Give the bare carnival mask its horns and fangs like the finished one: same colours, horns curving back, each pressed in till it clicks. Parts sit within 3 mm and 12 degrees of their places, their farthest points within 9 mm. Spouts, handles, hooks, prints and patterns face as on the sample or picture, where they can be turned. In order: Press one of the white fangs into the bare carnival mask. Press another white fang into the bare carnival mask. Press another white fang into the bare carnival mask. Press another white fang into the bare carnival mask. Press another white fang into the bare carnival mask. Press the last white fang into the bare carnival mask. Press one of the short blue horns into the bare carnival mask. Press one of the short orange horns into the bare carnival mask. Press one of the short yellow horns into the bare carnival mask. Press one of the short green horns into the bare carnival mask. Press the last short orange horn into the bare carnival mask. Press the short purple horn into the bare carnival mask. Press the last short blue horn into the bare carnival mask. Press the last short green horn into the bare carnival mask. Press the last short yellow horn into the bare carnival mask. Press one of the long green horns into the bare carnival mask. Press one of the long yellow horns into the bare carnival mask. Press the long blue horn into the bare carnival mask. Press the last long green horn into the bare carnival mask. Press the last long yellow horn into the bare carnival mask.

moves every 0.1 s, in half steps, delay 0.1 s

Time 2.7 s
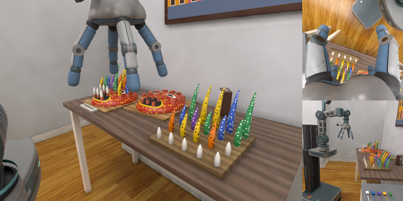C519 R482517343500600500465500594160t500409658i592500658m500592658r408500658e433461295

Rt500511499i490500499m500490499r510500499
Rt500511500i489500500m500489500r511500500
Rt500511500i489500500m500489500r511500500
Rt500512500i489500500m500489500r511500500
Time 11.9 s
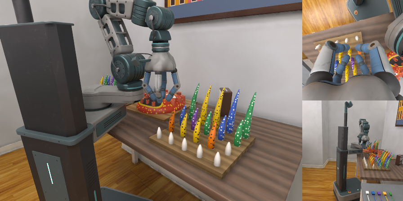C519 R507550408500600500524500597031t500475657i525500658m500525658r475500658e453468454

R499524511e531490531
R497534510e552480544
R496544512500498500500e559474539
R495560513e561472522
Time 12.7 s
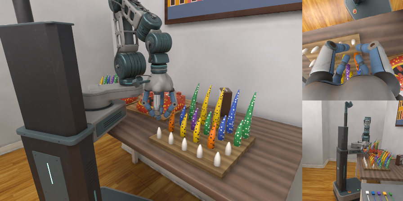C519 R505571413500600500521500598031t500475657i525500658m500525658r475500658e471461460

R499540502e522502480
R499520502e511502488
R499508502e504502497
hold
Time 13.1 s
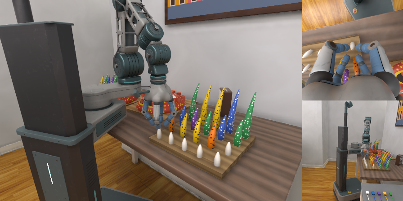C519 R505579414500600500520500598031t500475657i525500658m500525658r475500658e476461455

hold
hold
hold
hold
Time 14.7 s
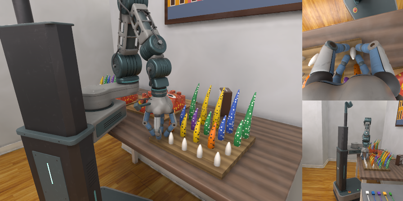C519 R505590414500600500521500598030t500475657i525500658m500525658r475500658e482465447

Rt500505500i495500500m500495500r505500500
Rt500505500i495500500m500495500r505500500
Rt500505500i495500500m500495500r505500500
Rt500505500i495500500m500495500r505500500
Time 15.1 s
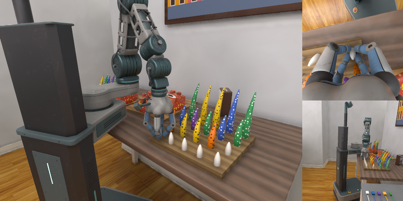C519 R505590414500600500521500598018t500482658i519500658m500519658r481500658e482465446

Rt500499500i500500499m500499500r506500500
Rt500505497i492500496m500493496r507500496
Rt500514493i479500489m500480489r519500489
Rt500518491i474500485m500475485r523500485
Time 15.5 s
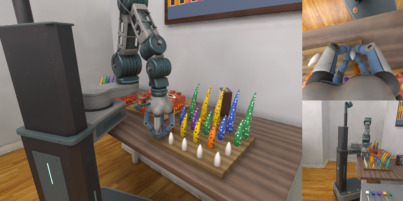C519 R505590414500600500521500598014t500483657i518500658m500517658r484500658e482465447

R500496500t500516491
R500480500
R499462506e472494537
R496458529e459494558
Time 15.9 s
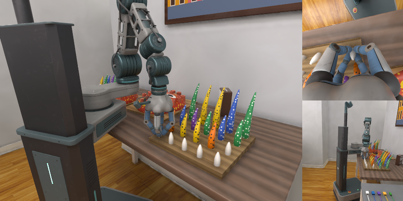C519 R505587414500600500521500598012t500485657i516500657m500516657r485500657e481464448

R491464558e453494566
R491470580t500515492e442494574
R489472597500498500500e432494577
R486472607t500517490i473500483m500474483r525500483e424494571
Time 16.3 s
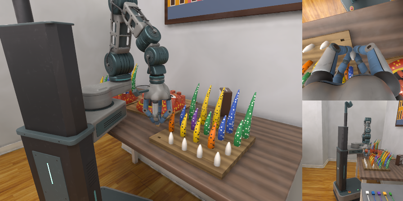C519 R503580428500600500521500598012t500485657i516500657m500516657r485500657e471463462

R485476609502496501500t500519489i470500481m500471481r528500481e425496560
R486476607502496501500t500521487i467500478m500468478r531500478e425496550
R488476608502496501500e430496541
R486476607500496500500e434496529
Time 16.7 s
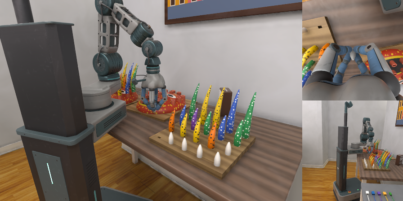C519 R500574451500600500518500598012t500485657i516500657m500516657r485500657e454462476

R486478607500496500500e439498523
R486478607502496501500
R490478609502496501500
R490476609503496499500
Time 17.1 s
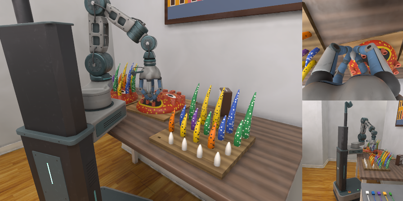C519 R497569475500600499516501599012t500485657i516500657m500516657r485500657e441461482

R485476609503496499500
R486480607
R488484604502498501500
R489490593504498502500
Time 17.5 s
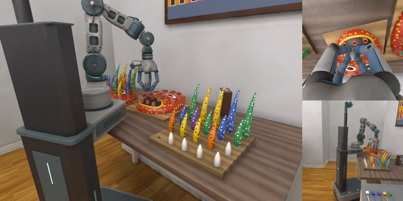C519 R494564498500600499514501599012t500485657i516500657m500516657r485500657e434461483

R492496577504498500500
R495506549
R497512528t500519489i470500480m501471481r528500481
R499510511t500516491i473500483m501474484r525500484
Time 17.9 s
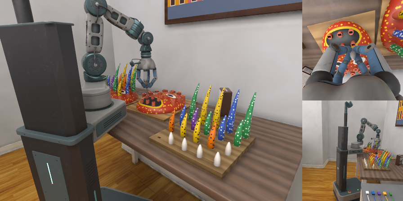C519 R492564512500600501513499599012t500485657i516500657m500516657r485500657e436462486

R501504503t500514492i476500485m501477486r522500486
R500500500502500501500m501477486
Rm501477486
hold
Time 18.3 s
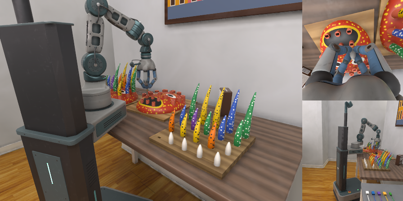C519 R492565513500600502513499599012t500485657i516500657m500516657r485500657e437462486

R501500498
hold
Rm501477486
Rm501477486
R499508497502500496500m501477486
R497516492503500495500m501477486
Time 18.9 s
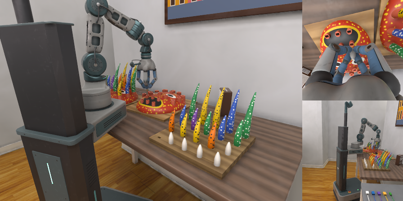C519 R492565513500600502513498599012t500485657i516500657m500516657r485500657e437462486

R497518492503500495500m501477486
R499518493502502496500m501477486
R498516495501502498500m501477486
R499514497m502477486
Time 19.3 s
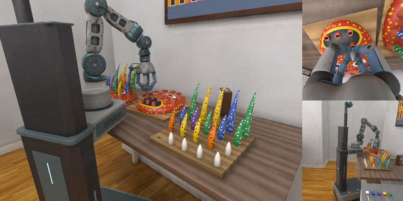C519 R491569512503600504513496599012t500485657i516500657m500516657r485500657e436462486

R500514500m502477486
R500514500m502477486
R500512500m502477486
R500512500m502477486
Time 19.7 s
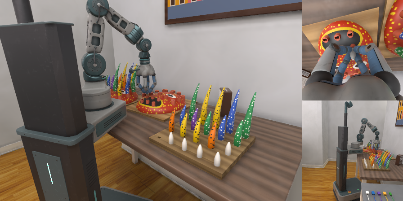C519 R491572512503600504513496599012t500485657i516500657m500516657r485500657e438462487

R500514500m502477486
R500516500m502477486
R501514498t500515492i474499484m502475485r524499485
R499518497t500517491i471499482m502472482r527499483
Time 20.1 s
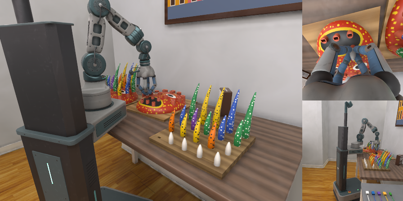C519 R491574512504600504513496599012t500485656i516500657m500516657r485500657e439462487

Rt500519489i469499479m502469479r530499480
R499516497t500521487i468500478m500468478r531500478
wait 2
R499506497
R499500497
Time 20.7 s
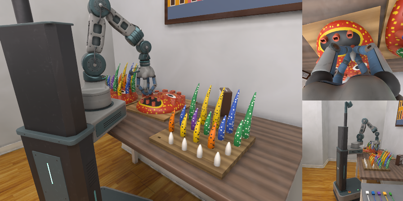C519 R491575512504600504513495599011t500485656i516500657m500516657r485500657e440462487

R499498497
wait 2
R499500497t500511495i483500491m500483491r517500491
Rt500501500i499500500m500501500r499500500
Rt500498500i502500500m500502500r498500500
R499494497t500496500i504500500m500504500r496500500
R500474500496500503500t500493499i506500499m500506499r493500499
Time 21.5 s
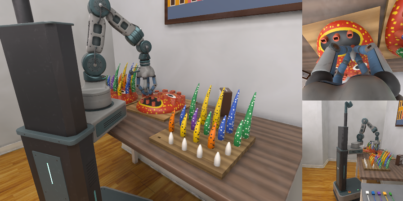C519 R491574512503600504513496599015t500484657i518500658m500518658r483500657e439462487

R501452498492500507500t500493501i506500500m500506500r493500500
R503442490
R506446474m500502500
R515466440
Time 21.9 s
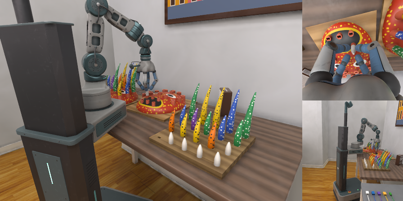C519 R491566511500600500513500599029t500476657i524500657m500524657r476500657e436461486

R520488412
R523506397499502502500
R523514393
R524518391500504500500
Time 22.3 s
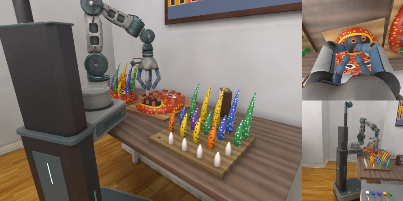C519 R495562494500600501514499599030t500476657i524500657m500525657r475500657e434461483

R524518391
R524516391498502499500
R524516391497502501500
R524516391497504501500
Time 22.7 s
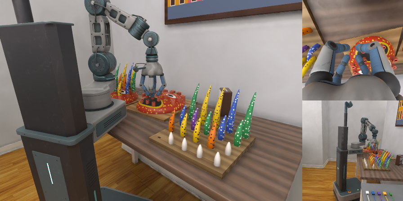C519 R500566470500600501516499599030t500476657i524500657m500525657r475500657e442461482

R524518391498504499500e558508465
R524518391
R522516390498502499500
R527516390498504499500
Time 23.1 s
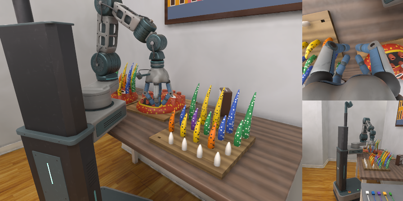C519 R505569446500600501518499598030t500476657i524500657m500525657r475500657e455462475

R526518392
R523518393498502499500
R525520394498502499500
R522526399
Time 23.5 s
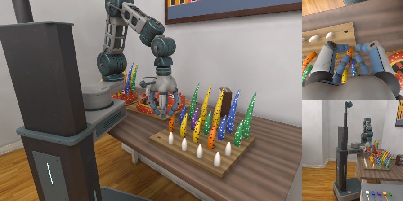C519 R511573423500600501520499598030t500476657i524500657m500525657r475500657e469466462

R518530411498502499500
R513538439
R509544469
R503544490
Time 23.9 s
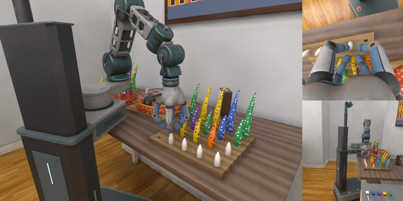C519 R515580404500600501521499598030t500476657i524500657m500525657r475500657e479471448

R501540498
R500530500
R499520502
R499508502
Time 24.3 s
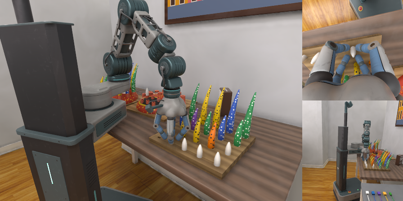C519 R516589402500600501521499598030t500476657i524500657m500525657r475500657e483475444

hold
R500500500
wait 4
Rt500505500i495500500m500496500r504500500
hold
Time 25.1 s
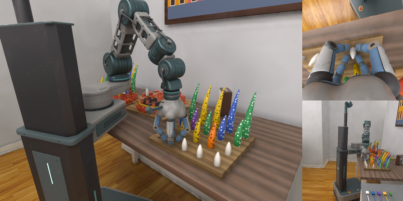C519 R516590403500600500521500598030t500476657i524500657m500525657r475500657e483475444

Rt500505500m500496500r504500500
Rt500505500i495500500m500496500r505500500
Rt500505500i495500500m500496500
Rt500505500i495500500m500496500r505500500
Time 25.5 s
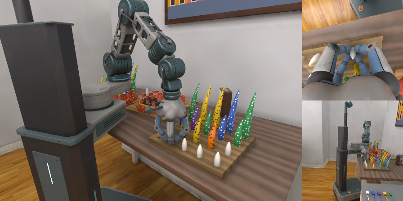C519 R516590403500600500521500598018t500483658i519500657m500520657r481500657e483475444

Rt500500499i500500499m500496500r505500500
Rt500499499i501500499m500501500r502500500
Rt500510495i486500493m500488494r511500494
Rt500517492i475500487m500478488r520500488
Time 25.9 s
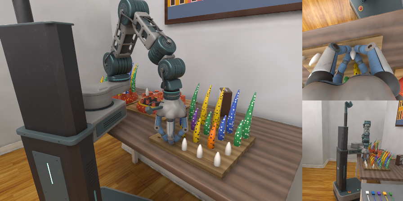C519 R516590403500600500521500598017t500483657i519500657m500518658r483500658e483475444

R497496501t500517491i474500486m500476486r522500486
R499480502
R498464504
R494462521
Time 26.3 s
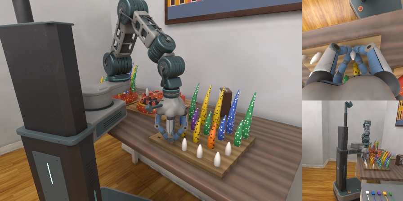C519 R515587403500600500521500598012t500486657i516500657m500517657r485500657e482474445

R485468546t500515492
R478474574
R472476591499498502500
R469478596
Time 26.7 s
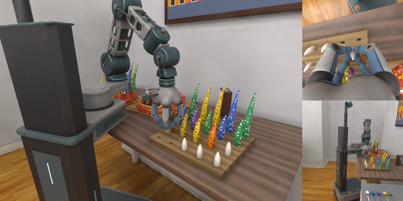C519 R512580415501600500521500598012t500486657i516500657m500517657r485500657e476469454

R470480599502498501500t500517491i473500484m501474484r524500485
R470482599502496501500t500519489i470500481m501471481r527500482
R470482599t500521487i467500478m501468478r530500479
R470482599502496501500m501468478
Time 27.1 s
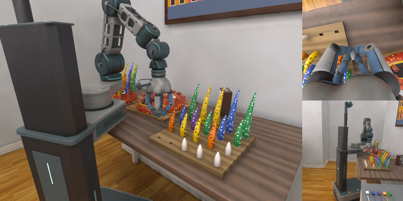C519 R505576436500600499518501598012t500486657i516500657m500517657r485500657e463464468

R470482599502496501500m501469478
R470482599502496501500t500521488m501469479
R470482599502496501500
R470484599502496501500
